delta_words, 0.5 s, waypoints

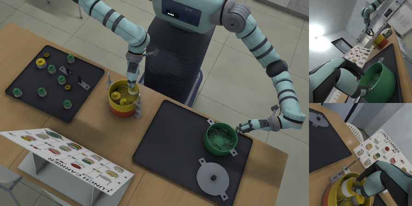R -10 963 627, 0 100 0, -24 0 -97, 2, tips 13 29 104, 14 50 105, 6 38 53. L 447 1034 471, -51 86 -7, 85 51 12, 27, tips 13 -20 104, 18 -59 105, 4 -59 105. Base. Camera 1125, 7 87 49, 100 -8 0

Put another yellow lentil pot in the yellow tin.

R left 1 down 7 away 1 tipaway 0 close 2t501512496i502489496m500500500 L right 0 open 1t500500500i500500500m500500500 B500500501
